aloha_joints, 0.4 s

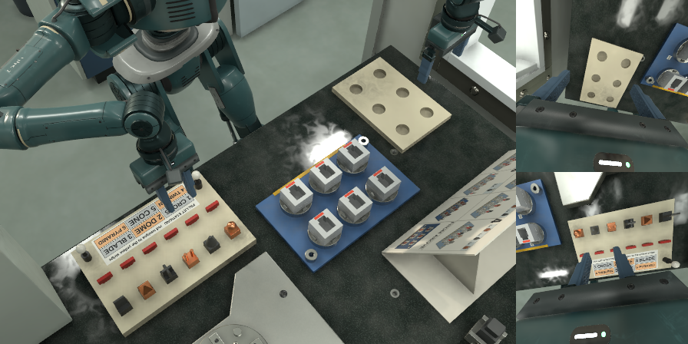R joints 97 77 -89 124 -96 87 -128, 407 -327 186, 25 -3 -97, -9 -100 1, 41. L joints 98 43 -95 71 95 -93 24, 562 302 184, 0 0 -100, -8 -100 0, 110. Torso joints 421. Base. Camera 887 -568 1085, -39 36 -85, 71 71 -2
[1.709, 0.747, -1.657, 1.242, 1.661, -1.615, 0.415, 1.00, 1.690, 1.344, -1.555, 2.167, -1.683, 1.518, -2.233, 0.37, 0.421, 0.000, 0.000, 0.000]

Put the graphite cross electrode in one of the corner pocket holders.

[1.712, 0.747, -1.657, 1.240, 1.662, -1.617, 0.414, 1.00, 1.595, 1.491, -1.609, 2.047, -1.832, 1.277, -2.422, 0.37, 0.420, 0.000, 0.000, 0.000]
